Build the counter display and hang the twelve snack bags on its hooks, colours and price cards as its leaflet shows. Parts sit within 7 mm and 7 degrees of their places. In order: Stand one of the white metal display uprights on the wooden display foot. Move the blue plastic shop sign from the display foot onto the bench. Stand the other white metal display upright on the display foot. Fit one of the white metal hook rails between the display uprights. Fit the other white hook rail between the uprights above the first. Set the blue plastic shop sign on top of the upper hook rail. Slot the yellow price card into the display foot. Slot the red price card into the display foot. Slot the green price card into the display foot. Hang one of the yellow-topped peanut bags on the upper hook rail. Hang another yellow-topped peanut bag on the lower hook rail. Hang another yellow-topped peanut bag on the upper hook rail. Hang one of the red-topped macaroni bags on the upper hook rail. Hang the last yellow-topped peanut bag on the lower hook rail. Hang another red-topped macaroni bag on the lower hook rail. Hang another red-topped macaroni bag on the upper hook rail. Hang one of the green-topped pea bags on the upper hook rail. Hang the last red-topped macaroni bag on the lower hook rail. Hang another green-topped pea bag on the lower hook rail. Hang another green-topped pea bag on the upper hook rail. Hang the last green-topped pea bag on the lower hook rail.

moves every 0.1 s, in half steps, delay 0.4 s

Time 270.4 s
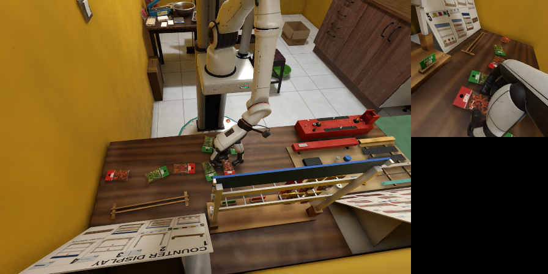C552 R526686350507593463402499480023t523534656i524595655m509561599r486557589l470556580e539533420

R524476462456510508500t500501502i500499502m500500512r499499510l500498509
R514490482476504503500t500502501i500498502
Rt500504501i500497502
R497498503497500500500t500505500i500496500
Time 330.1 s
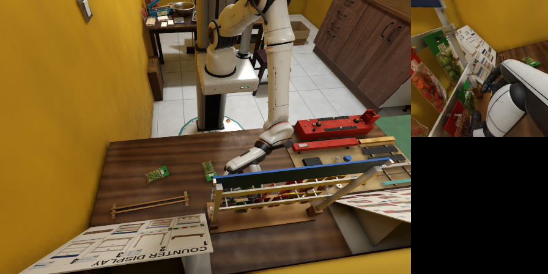C552 R532661302499557418400496499031t523530656i524601657m509564590r486560580l469559573e544543411

R498498504t501499501m500500503r500501505l500500503
R498496507t502499501m500500502r500500503
R499490511r500500502l501500502
R499484520
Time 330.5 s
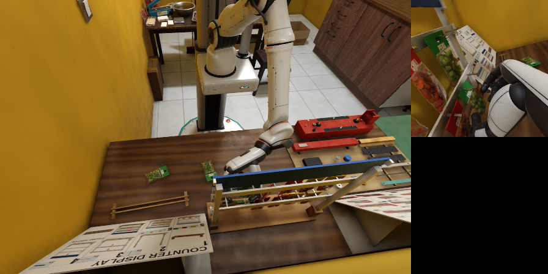C552 R532661302499557418400496499033t520529661i522605663m509562602r486556589l470556581e544543411

R499480528
R492480539503500500500
R482484552511500501500
R465502562525500501500
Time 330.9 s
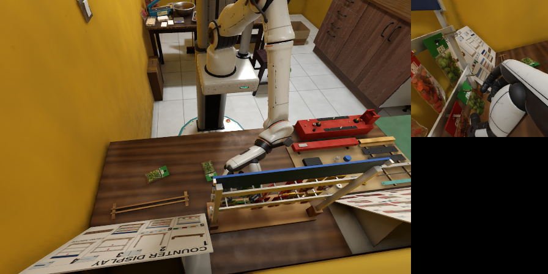C552 R532659304499557418400496499034t521528662i522605663m509562605r486557593l470556584e544542412

R443530568542496505500
R432550570554492505500
R434552573556486505500
R440544576555480504500
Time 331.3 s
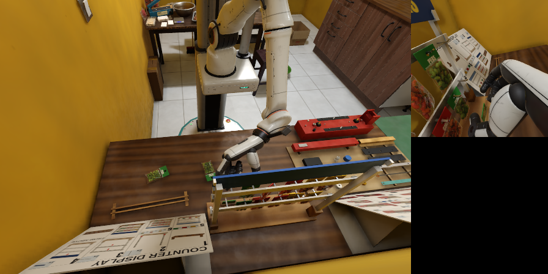C552 R529656313498562422400496499034t522528662i522605663m509562605r486557593l470556584e542536417

R444538581552476501500
R450532575545476499500
R460526563537478499500
R474518543524484500500
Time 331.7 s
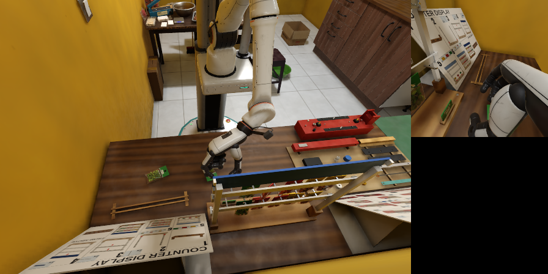C552 R516668330500587451401493488034t522528662i522605663m509562605r486557593l470556584e534530422

R488506519
R497500506
R500498503501500501500
hold
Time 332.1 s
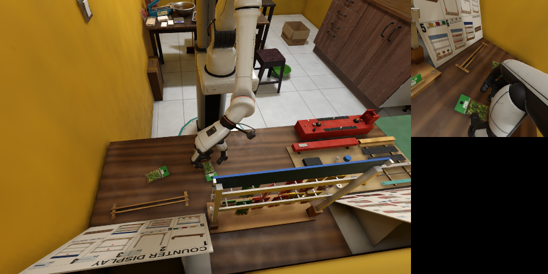C552 R506676346506598480405499470034t522528662i522605663m509562605r486557593l470556584e525526426

hold
hold
hold
hold
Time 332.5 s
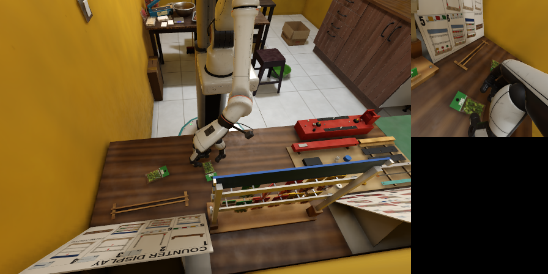C552 R505676348506598483405500468034t522528662i522605663m509562605r486557593l470556584e524525426

R499518501
R497536500
R499542499501500499500
R500534500
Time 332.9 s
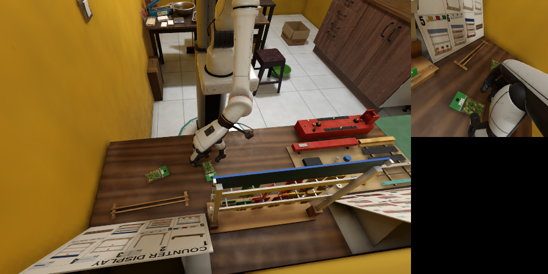C552 R505676348505598483405500468034t522528662i522605663m509562605r486557593l470556584e524525426

R500524503
R500516503499500501500
hold
hold
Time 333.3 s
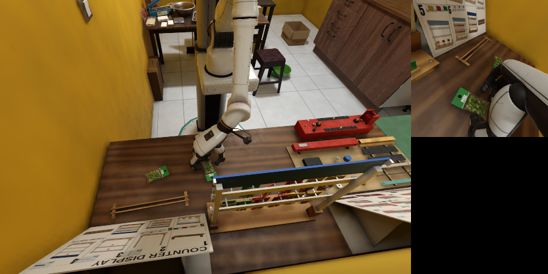C552 R505684347506598484405500468034t522528662i522605663m509562605r486557593l470556584e525529421

R499502501
hold
Rt501502496i501497495
R500506500t502505493i501495493
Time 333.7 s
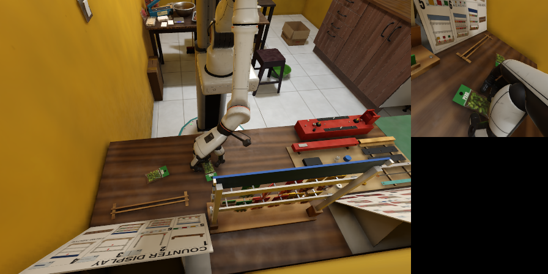C552 R505687347506598483405500468034t522528662i522605663m509562605r486557593l470556584e525531418

R500510500i501495495
R500508500t501503497i501496498
R500504500t500502499i500496499
Ri500498500
R499500501t499499502i500498499
Rt500502502i501496499m500500497r500501497l500500498
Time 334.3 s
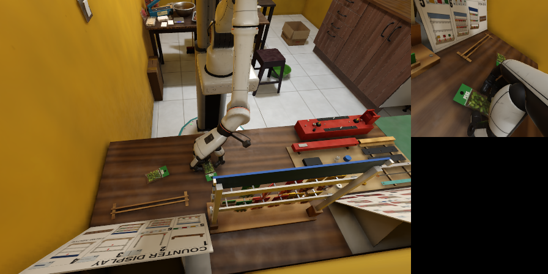C552 R505688347506598484405500468027t523533656i523600657m509562605r486557593l470556584e525532417

Rt500504501i501494498m500500495r500500496l501500496
R500496503r500500496
R500490503t501505498m500500495r500500496l501501496
R500478500t501506497m500500496r500500496l501501497
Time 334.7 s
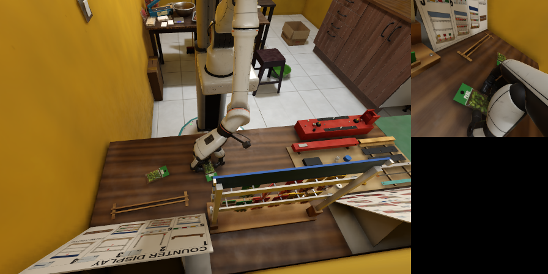C552 R505689347505598483405500468026t523533655i524598657m509562605r486557593l470556584e525533416

R499466499499500501500m500500496r500501496l501501497
R493446490490502504500t501507497i501493499m500500496r500501496l500501497
R488426478480506508500m500500496r500501496l500501497
R486416464464510511500m500500496r499501496l500501497
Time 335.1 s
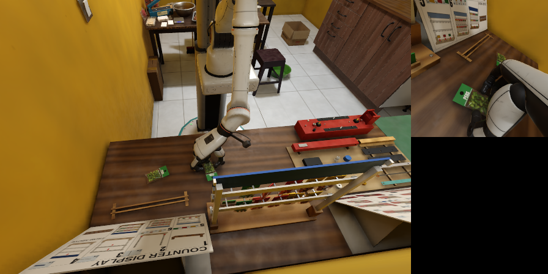C552 R505688347506598483405500468025t523533657i524596656m509562599r486557589l470556580e525532417

R487418450451512512500m500501496l500501497
R494420446444510507500r499502498
R505420446442506501500
R516420453439502496500m500501499r500502499l500501499
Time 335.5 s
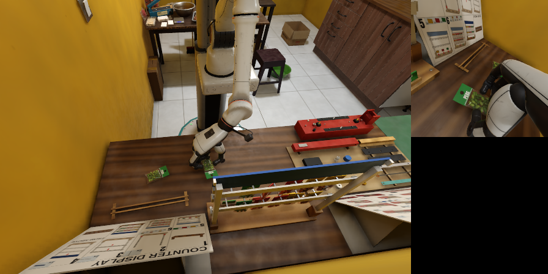C552 R504676344502597476405495470024t524534655i524596657m509562594r486558583l470558575e525527424

R523422457440498490500
R529426460443496485500
R531430463446494479500
R534436466447492475500
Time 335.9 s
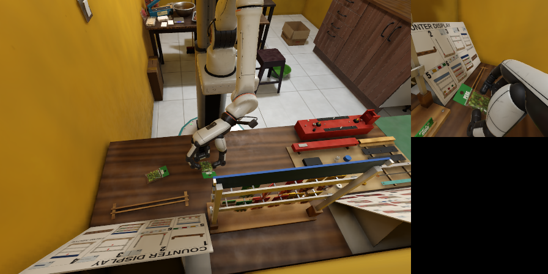C552 R502658331496581441403481482025t524534655i524596657m509563590r486560580l469559573e527525427

R536442465450490472500
R529460457460490474500
R519480453474494480500
R508492471486498491500
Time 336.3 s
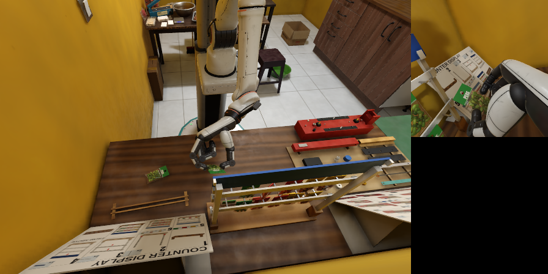C552 R509640320505549413402487487025t524534655i524596657m509564589r486561580l469560572e528524428

R502496493494498497500
hold
hold
R499498501511506503500
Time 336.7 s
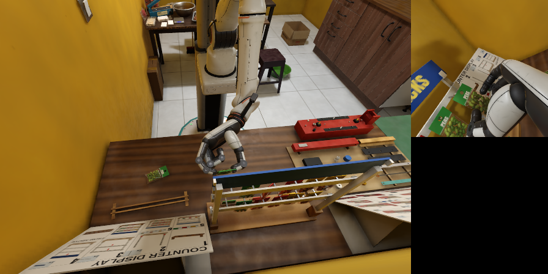C552 R516629311517521404401501483025t524534655i524596657m509564589r486561580l469560572e529528423

R500496500521512505500
R504494502524512505500
R504496502522512504500
R503496494514508501500
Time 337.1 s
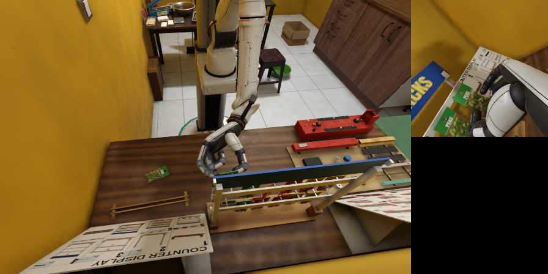C552 R517629309518518403402502482025t524534655i524596657m509564589r486561580l469560572e529529422

R502498490
R499500484
R499502482
R503500473
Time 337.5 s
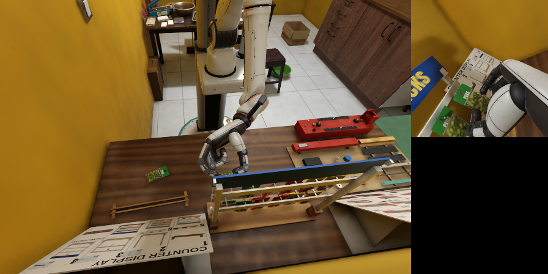C552 R517629309509534406400500491025t524534655i524596657m509564589r486561580l469560572e530525428

R504496466
R503496476
hold
hold
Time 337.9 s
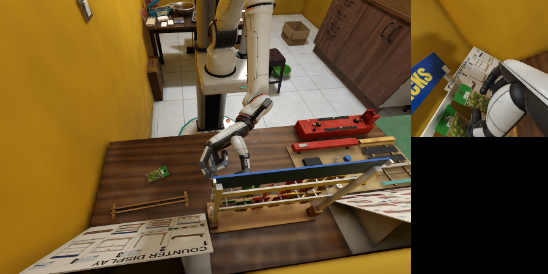C552 R517630306508536407400501492025t524534655i524596657m509564589r486561580l469560572e531526426

hold
hold
R499500501t500505499i501495498r500501499
Rt500502499i500498499r500500499
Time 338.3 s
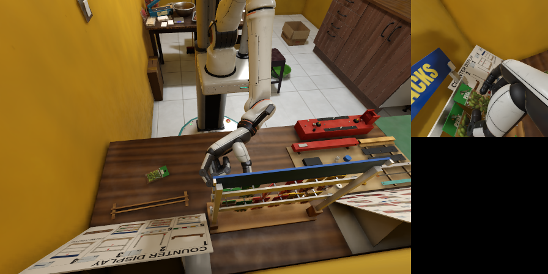C552 R518630301507536407400501492025t524534655i524596657m509564589r486561580l469560572e531528424

Rt500499500i500501500r500499500
R500498503t500499500i500501500r500500501
Rt500498500i500502500
Rt500498501i500502500
Rt499495506i498506504m500499502r500499502l500499502
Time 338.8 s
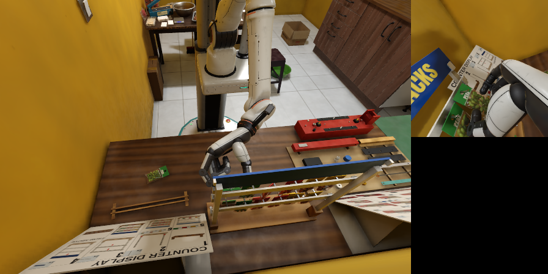C552 R518630301508536407400501492026t524534655i524597657m509564589r486561579l469560572e531528424

Rt495496507i498507507m500499508r500497505l501496504
Rt498498504m500497510r500496506l501497507
Rt499500502i500501502m500499510r500498508l502497506
Rt501501500m500500508l501499507
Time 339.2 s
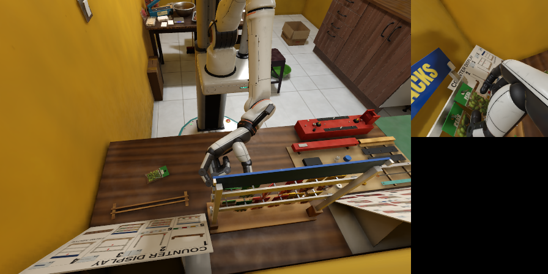C552 R518630301508536407400501492029t524531655i524599657m509564589r486561580l469560572e531528424

R498498504r500501505l500500505
R498498507r500500503l500500503
R498494510m500500501r500500503l500500502
R498490515
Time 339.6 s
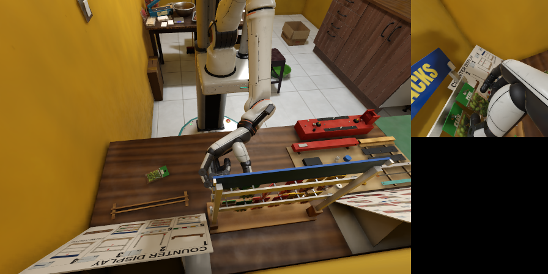C552 R518630301508536407400501492035t521527661i522606664m509561598r486557586l469556578e531528424

R497486527
R494486535501500501500
R478490536503496503500
R457500531505490506500
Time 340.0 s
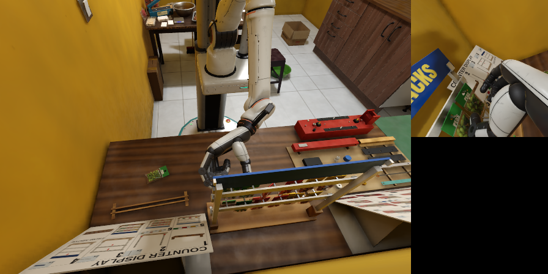C552 R518630302508536407400501492034t521528661i522605664m509562604r486557592l470555584e531527424

R439516510509480510500
R431528490512470516500
R436534486515466519500
R447534492515464519500
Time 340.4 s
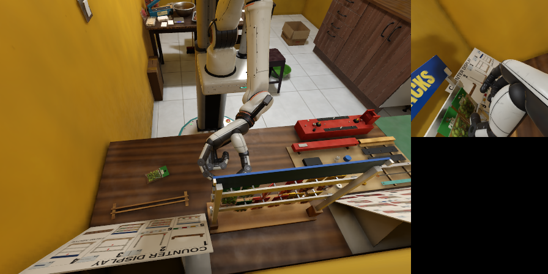C552 R517627307508537407400500492034t521528661i522605664m509562605r486557594l470555585e529524430

R457532501516462521500
R464534505517462522500
R467534511516460523500
R469536517517458525500
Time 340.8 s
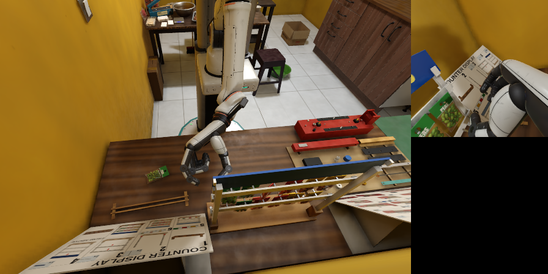C552 R505632308519545413404491474034t521528661i522605664m509562605r486557594l470555585e519523428

R469538523517458528500
R469540528516458529500
R467540532517456531500
R463542536518454532500
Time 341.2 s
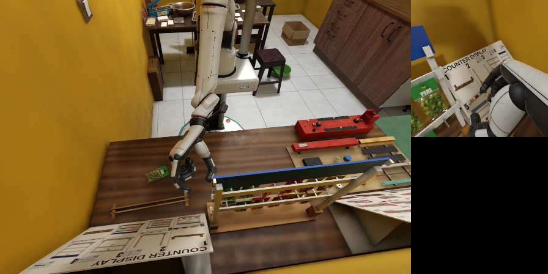C552 R496642308536561429421480443034t521528661i522605664m509562605r486557594l470555585e508525427

R454542539517454533500
R448542541515456535500
R443542544515456535500
R437540544514456536500
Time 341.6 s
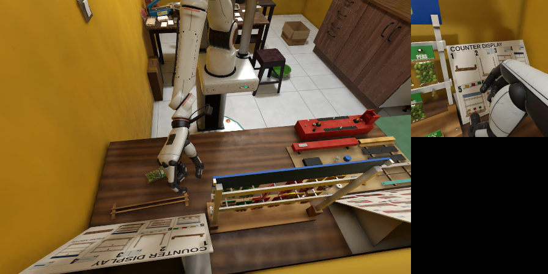C552 R490652315540577450449474418034t521528661i522605664m509562605r486557594l470555585e498527427

R430538542515456538500
R424536542515456538500
R416534539515456538500
R415530534515458538500
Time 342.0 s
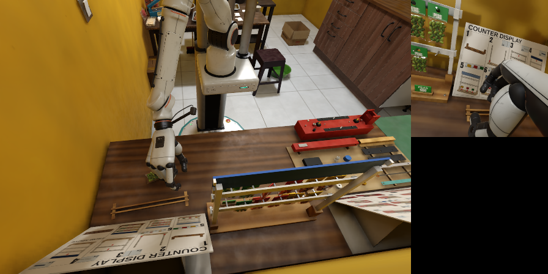C552 R478663324530591472487475404034t521528661i522605664m509562605r486557594l470555585e489531427

R425524525513464532500
R438520515509472524500
R467510506505484514500
R491500502
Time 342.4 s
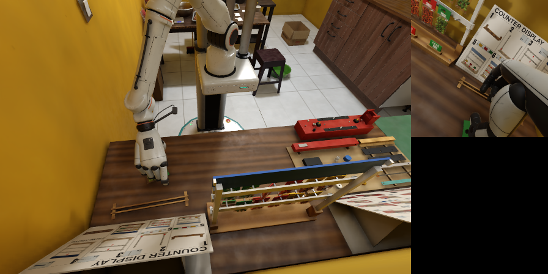C552 R459672334509599489525487404034t521528661i522605664m509562605r486557594l470555585e481535426

hold
hold
hold
hold
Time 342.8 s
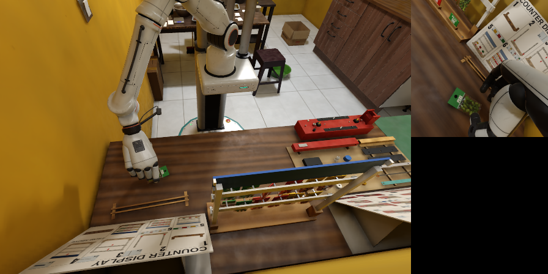C552 R445677338493600496546499411034t521528661i522605664m509562605r486557594l470555585e476540425

R504498502
R504496502
R504496502
hold
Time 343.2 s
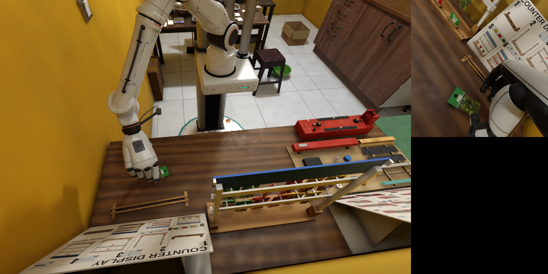C552 R445676338492600496546500411034t521528661i522605664m509562605r486557594l470555585e476540425

hold
hold
R499516501
R499536501500502500500
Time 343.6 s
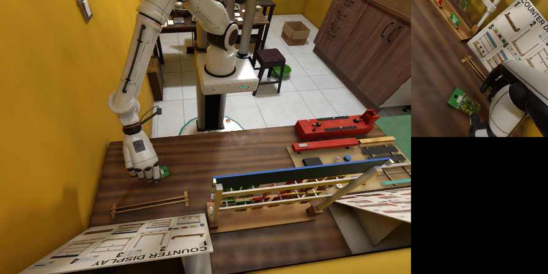C552 R446676338492600496546500411034t521528661i522605664m509562605r486557594l470555585e477539425

R499540501
R499532501
R501524501
R503516503
R501508501
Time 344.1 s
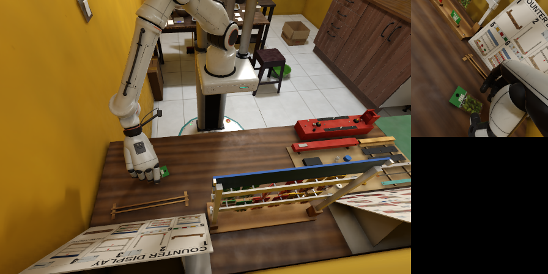C552 R445680338492600496545500411034t521528661i522605664m509562605r486557594l470555585e475542423

hold
hold
R500504503t502502496i501497495
R500508503t502505493i501495493
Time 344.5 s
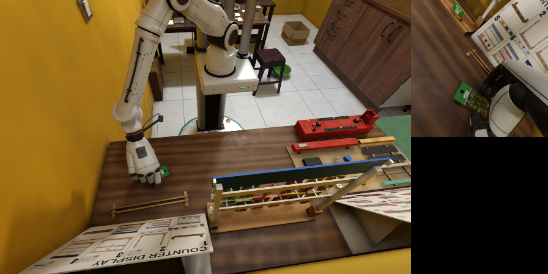C552 R445686337492600496545500411034t521528661i522605664m509562605r486557594l470555585e473545421

R501508501
R501504501t501503497i501496498
R501502501i501496500
Rt501502500i501495500
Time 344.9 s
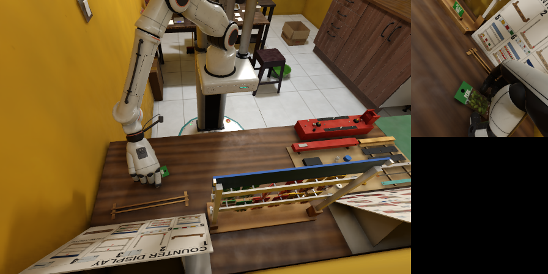C552 R445687337492600496545500411033t522529660i522604662m509562605r486557594l470555585e473546421

Rt499499502i500499499
Rt499502502i500498499m500500498r500500497l501500498
R501494501t500505500i501496498m500500495r500500496l501501496
R501486501r500500496
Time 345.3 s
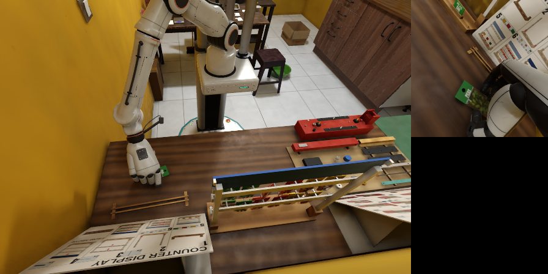C552 R445689337492600496545500411026t524533655i524598657m509562605r486557594l470555585e473547420

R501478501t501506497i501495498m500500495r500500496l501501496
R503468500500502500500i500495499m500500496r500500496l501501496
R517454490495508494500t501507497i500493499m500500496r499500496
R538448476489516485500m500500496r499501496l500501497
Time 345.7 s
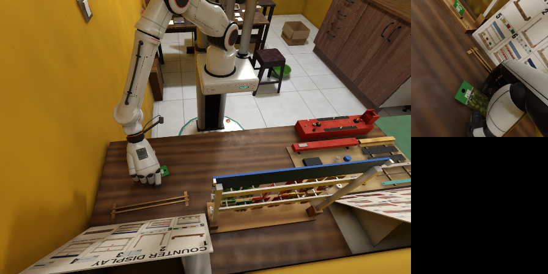C552 R445688337492600496545500411025t523533656i524597656m509562603r486557591l470556583e473546420

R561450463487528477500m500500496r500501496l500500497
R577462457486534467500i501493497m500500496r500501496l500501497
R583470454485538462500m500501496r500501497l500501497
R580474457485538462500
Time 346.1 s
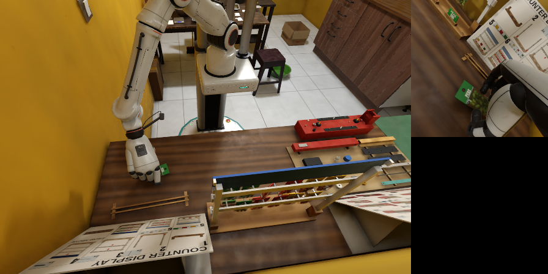C552 R448680335495600493541496409023t524535655i524596656m509562596r486557586l470557577e475542422

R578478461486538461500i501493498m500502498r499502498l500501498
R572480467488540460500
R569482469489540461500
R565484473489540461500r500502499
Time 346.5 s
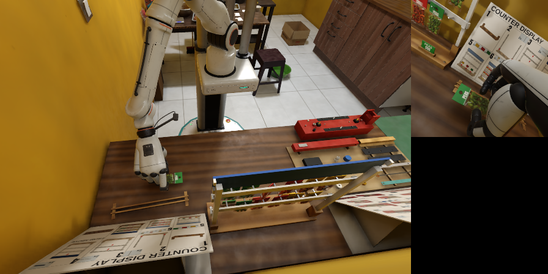C552 R463673327514598484517482403023t524534655i524596656m509562591r486558581l469558574e481538423

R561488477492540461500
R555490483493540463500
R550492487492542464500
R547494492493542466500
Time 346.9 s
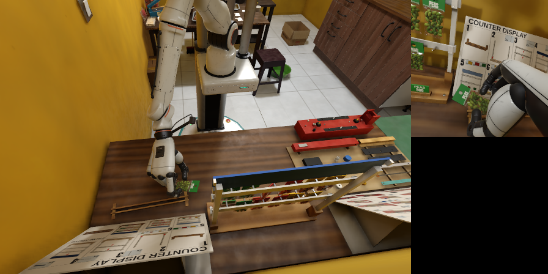C552 R480668318534589469481474405024t524534655i524596657m509564589r486560580l469559572e487536421

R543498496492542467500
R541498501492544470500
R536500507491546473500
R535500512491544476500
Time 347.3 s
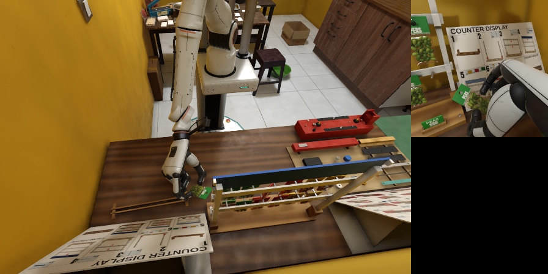C552 R494665312546573450443482420024t524534655i524596657m509564589r486561579l469559572e495536418

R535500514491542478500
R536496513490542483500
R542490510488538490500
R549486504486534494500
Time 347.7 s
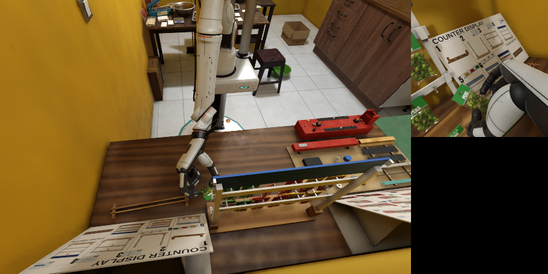C552 R502664312542559431417495445024t524534655i524596657m509564589r486561579l469559572e506536414

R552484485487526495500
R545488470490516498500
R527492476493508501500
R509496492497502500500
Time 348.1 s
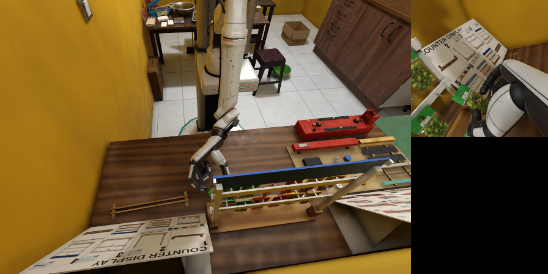C552 R508662314528550418405502469024t524534655i524596657m509564589r486561579l469559572e520536412

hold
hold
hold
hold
